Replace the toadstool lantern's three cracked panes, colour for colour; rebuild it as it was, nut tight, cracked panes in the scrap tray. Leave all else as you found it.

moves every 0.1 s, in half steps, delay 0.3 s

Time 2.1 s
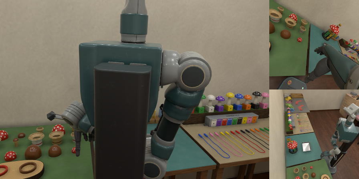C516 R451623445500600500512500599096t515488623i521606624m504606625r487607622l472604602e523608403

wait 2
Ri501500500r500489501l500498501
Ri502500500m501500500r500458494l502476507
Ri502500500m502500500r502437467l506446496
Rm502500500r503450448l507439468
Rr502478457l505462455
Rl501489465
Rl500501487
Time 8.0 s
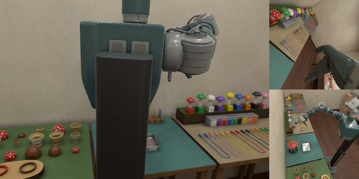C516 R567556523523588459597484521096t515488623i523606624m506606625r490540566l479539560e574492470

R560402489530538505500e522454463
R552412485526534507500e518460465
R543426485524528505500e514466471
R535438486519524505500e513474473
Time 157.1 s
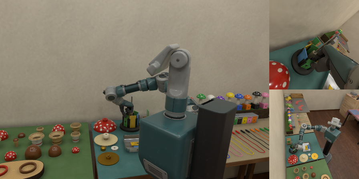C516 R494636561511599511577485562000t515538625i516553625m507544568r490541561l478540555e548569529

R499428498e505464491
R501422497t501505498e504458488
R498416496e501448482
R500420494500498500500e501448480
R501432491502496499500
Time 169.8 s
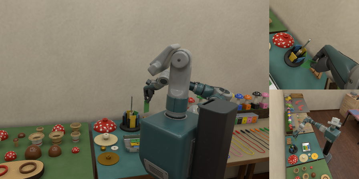C516 R526609560492599510447488584000t515537624i517552626m506544569r490541561l479540555e622584515

R486490476500540500500
R483490479500540500500
R479492480500540500500
R475492482500540500500
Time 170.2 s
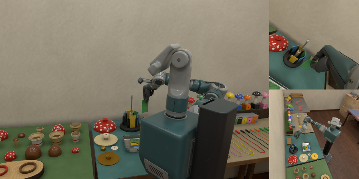C516 R523606555495599511472488595000t515537624i517552626m506544569r490541561l479540555e616577518

R471492486500540500500
R468494491500540500500
R466498496498540501500
R465502504500540500500e423466512
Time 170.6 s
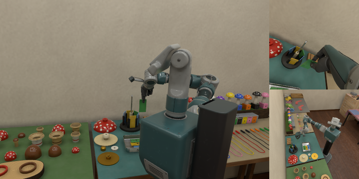C516 R519605551498599513500487599000t515537624i517552626m506544569r490541561l479540555e605568523

R463504509500540500500e422470510
R460504514500540500500e419478509
R457506517500540500500e420478505
R458508519500540500500e417472497
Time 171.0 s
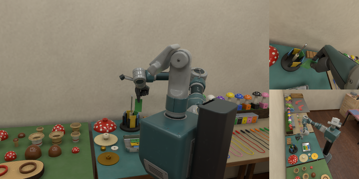C516 R512605552502599513528487595000t515537624i517552626m506544569r490541561l479540555e590560526

R458508519500540500500e418478495
R458506519502540499500e420488494
R462510518503538501500e421490491
R466512518501538502500e425494490
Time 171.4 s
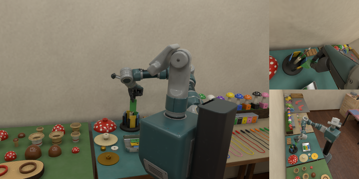C516 R505606555505599512550488585000t515537624i517552626m506544569r490541561l479540555e573555527

R473518513501532502500
R480530508500518500500
R488528503500506500500
R496516500
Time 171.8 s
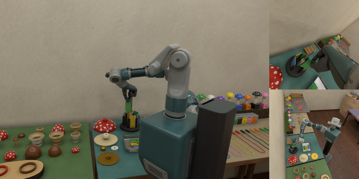C516 R496609560507599510574488566000t515538624i517552626m506544569r490541561l479540555e557552525

hold
hold
Rt501505499m500500499
R501500497
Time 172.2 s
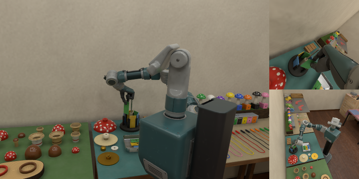C516 R494613561508599510577488562000t515537624i517552626m506544569r490541561l479540555e551555525

R499512498504504498500
R499524498505508496500
R498528496
R499524498
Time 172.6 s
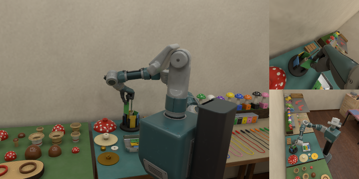C516 R494613561508599510577488562000t515538625i517552626m506544568r490541561l479540555e551555525

R501514497
hold
hold
R500502496
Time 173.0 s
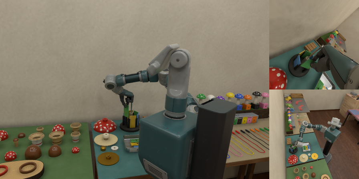C516 R494619561510599512579485559000t515538625i517552626m506544568r490541561l479540555e549558526

R500506496
R500510496
R501510497
R501506497
R501502497
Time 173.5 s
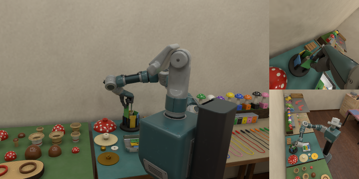C516 R494620561510599512579485559000t515538625i517552626m506544568r490541561l479540555e549558526

hold
hold
R498516496e496504500
R498534496e490512502
R499546498
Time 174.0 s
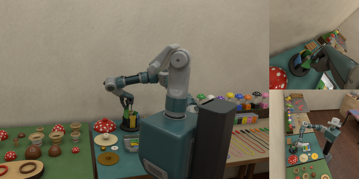C516 R494622561510599512579485559000t515538625i517552626m506544568r490541561l479540555e549559526

R499546498
R501546497
R501542497t501504499i500497499
R501528497t500501500i500499500
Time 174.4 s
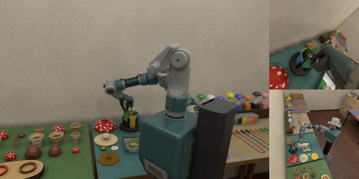C516 R494627561510599512579485559000t515538625i517552626m506544568r490541561l479540555e548561527

R501512497t500499500i500501500
Rt500499500i500501500
R500500496t500498500i500502500
R498500496t500498499i499504500
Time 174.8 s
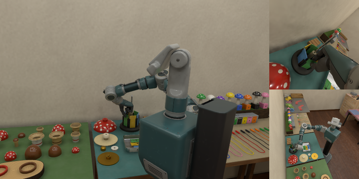C516 R494636561510599512579485559000t515537625i516553626m506544568r490541561l479540555e547566528

Rt500495500i499510500m500500501r500500501l500500501
Rt500494500i498514499m500500503r500500502l500500502
Rt500497500i499510498m500500505l500499503
Ri499504500m500500502r500500502
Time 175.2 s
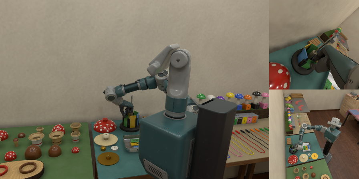C516 R494636561510599512579485559000t515535625i517552626m506544568r490541561l479540555e547566528

R501494497t500498500i500502501m500500502r500500502l500499502
R501484497t500492500i500507500m500500502r500500502
R501472497t500491500i500508500r500500502l501500501
R501462497
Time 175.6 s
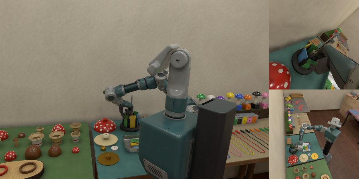C516 R494636561510599512579485559009t515530624i515564625m506544572r490541563l478539558e546566528

R500456494500498500500r500499501e506476493
R496454484499492503500
R494466470500482504500
R492488454499472507500
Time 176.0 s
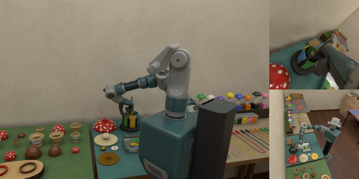C516 R494632561510599512579485559021t515522624i515572626m506544574r490541565l479539559e547564527

R490506444497464508500
R488514438497460508500
R488516438497460508500
R490518437495460509500e527494502
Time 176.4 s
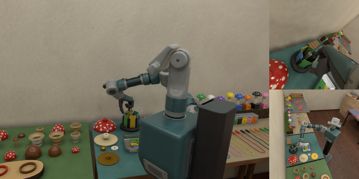C516 R493626556506599512572488568022t515522624i515572626m506544574r490540566l479539559e551559527

R490518437495460509500e525498503
R490518437495460509500e526502505
R488518438496460510500
R488516438496460510500
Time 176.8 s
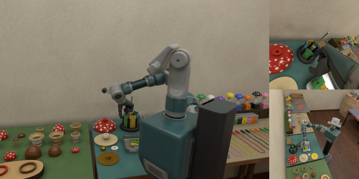C516 R490629544497599510551493586022t515521624i515572626m506544574r490540566l479539559e557558527

R488516438497460508500
R489518440497460508500
R489518440497458508500
R489518440496458510500e519510503
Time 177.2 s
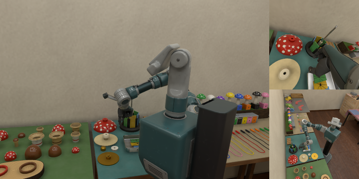C516 R487633532489599505525498597022t515521624i515572626m506544574r490540566l479539559e562559528

R489518440496460510500
R488518438495460509500
R488518438495460509500
R489518440497460510500
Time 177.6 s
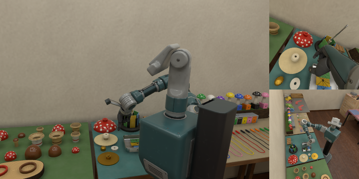C516 R485637520483599498497501600022t515521624i515572626m506544574r490540566l479539559e565561529

R489518440497460510500
R489518440495460509500e505514502
R487518441495460509500
R487518441495460509500
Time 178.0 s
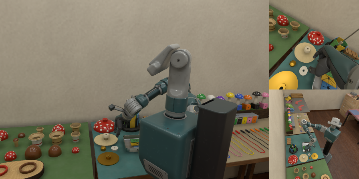C516 R482641508478597490469503595022t515521624i515572626m506544574r490540566l479539559e566565530

R486518439496460510500
R488518438497460510500
R489516440497460510500
R488516444497462508500e495516504
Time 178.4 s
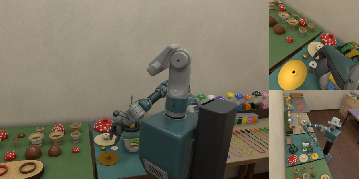C516 R479645496477595481443503582022t515521624i515572626m506544574r490540566l479539559e567568531

R490514454496470506500e492512501
R493508473497482503500e496506502
R498502490499494503500e502506499
hold
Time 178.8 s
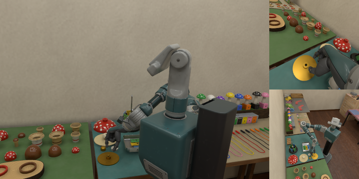C516 R477648485478594473425501566022t515521624i515572626m506544574r490540566l479539559e565572532

hold
hold
hold
R497514497
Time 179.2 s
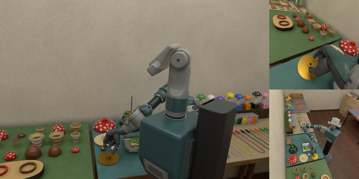C516 R476649480479593469418500557022t515521624i515572626m506544574r490540566l479539559e564573532

R494528496t500504500i500496500
R496536495t500506500i500494500
R498532496i500494500
R501524497t500505500i500494500
R501514497t500501500i500494500
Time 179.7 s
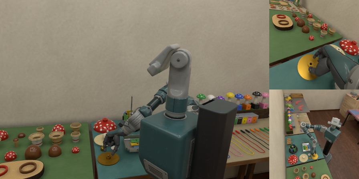C516 R476652480478593469418500557021t515522624i515572626m506544574r490540566l479539559e563576533

Rt500499500i500496500
Rt501505499i501494498
Rt501512497i502489496m500500497r500500497l500500498
Ri501491497
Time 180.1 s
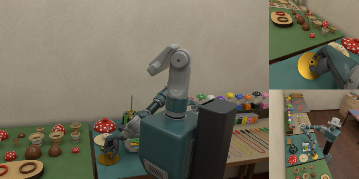C516 R475657480478593469418500557012t515527625i515565626m506544574r490540566l479539559e562580533

Rm500500497r500500497l501500497
Rt500511497i501490497m500500497r500500497
R499498498m500500497r500500497l501501498
R499496498t501512497m500500497r500500497l500500498
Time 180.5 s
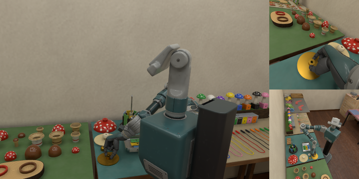C516 R476657480478593469418500557010t515528624i516563625m506544572r490540564l479539558e562580533

R499492498i502489497m500500497r500500497l500500498
R499486498m500500497l500500498e501484497
R499482498i502488497m500500497r500501498l500501498
R509468501500498500500t501513497m500500497
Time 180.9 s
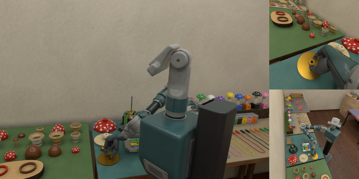C516 R475657480479593469418500557010t515528624i515563625m507544568r491540561l479540555e562580533

R526450507500492500500m500500497r499501498l500501499
R554440517500484500500i502487496m500501498r499501499l500501499
R581448525502478499500t502514496i502485495e649490485
R594456535502474499500t502516495i503483494r500502499l500501499e674512470
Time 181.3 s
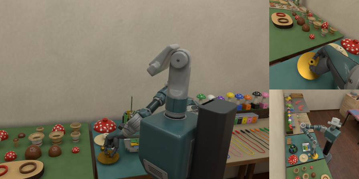C516 R476654480479593469418500557010t515529624i516563626m507544565r491540558l479540552e563577533

R591460538500472500500t502517495e668516456
R575454545500472500500e640518447
R555448555500474500500e610536451
R539442570500476500500e581548461
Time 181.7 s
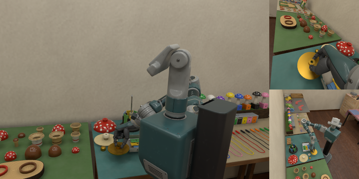C516 R488644484483593467412500548010t515529624i515563626m507545563r490541557l478541552e590573530

R521438584502484499500
R505434591
R486432592
R477434591
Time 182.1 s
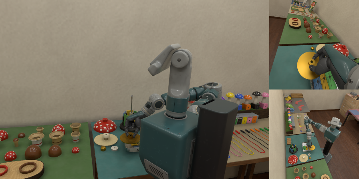C516 R503633497489593464404500529010t515529624i517563626m507545563r490543556l478542551e614579520

R470438592
R469438593e456462518
R466438592
R466434592
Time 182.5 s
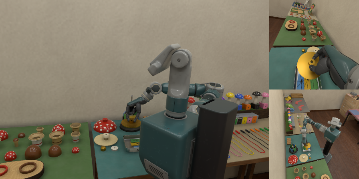C516 R502619516490593464403500526010t515529624i517563626m507545563r490543556l478542551e613578521

R466436592
R467438589
R473448576t503517495
R480458558e452476509
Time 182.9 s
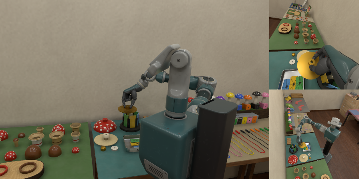C516 R495607535490593464403500526010t515529624i517563626m507545563r490543556l478542551e602570524

R489476531
hold
R501498497
hold
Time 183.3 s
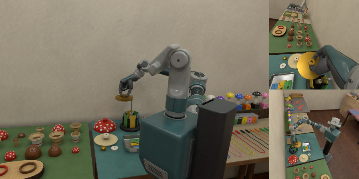C516 R490596551490593464403500525010t515529624i517563626m507545563r490543556l478542551e591565527

hold
R514498518499500498500
R529500540497500499500
R543500558
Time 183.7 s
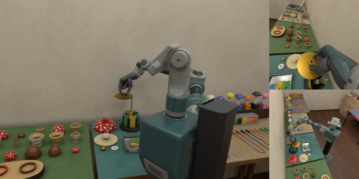C516 R489595553490593464403500526010t515529624i517563626m507545563r490543556l478542551e590564527

R548500565496500502500
R544498560497500499500
R534500547497500499500e484502504
R519506527e488500503
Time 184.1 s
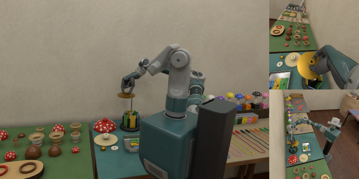C516 R494595560491592463403500526010t515529624i517563626m507545563r490543556l478542551e589566528

R512510513
R505516502
R504516498
R500510496t503517495
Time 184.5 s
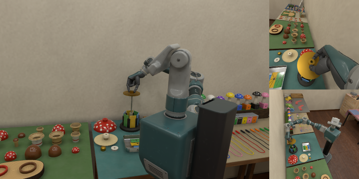C516 R501596571490592461403501526010t515529624i517563626m507545563r490543556l478542551e588567529

hold
hold
hold
R500518496
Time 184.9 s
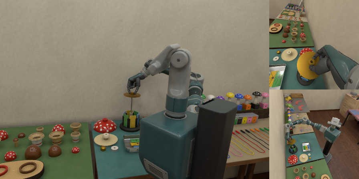C516 R502599571490592461403501526010t515529624i517563626m507545563r490543556l478542551e588568529

R500540496
R501558497
R501560497
R500562496e505520502
